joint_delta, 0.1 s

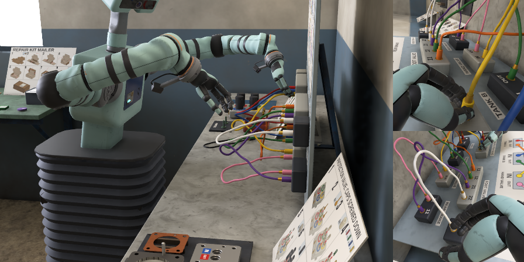R joints 0 99 29 97 -79 71 85, 486 -452 347, 58 -20 -79, 32 95 0, 27, tips 13 19 105, 18 59 105, 3 59 105. L joints 92 59 -67 89 111 -52 -39, 628 99 277, 60 -1 -80, 0 100 -1, 7, tips 15 -30 103, 19 -50 106, 8 -49 106. Torso joints 215. Base. Camera 689 -1703 659, -20 94 -28, 98 21 -2

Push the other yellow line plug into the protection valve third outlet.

R502504494498504496500501t500500500i500500500m500501500 L499499499497497500500493t503466479i496528485m496516491 B500500500
